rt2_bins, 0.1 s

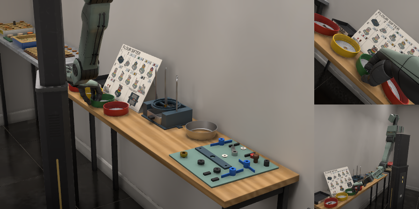R 67 593 33, 19 12 -97, 83 52 23, 7, tips 20 43 149, 27 68 151, 5 70 150, -16 71 145. Base. Camera -81 -2009 966, 18 92 -35, 98 -19 0

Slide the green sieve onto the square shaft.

0 128 128 128 128 128 128 255 128 130 128 128 129 128 128 127 128 128 127 128 128 128 128
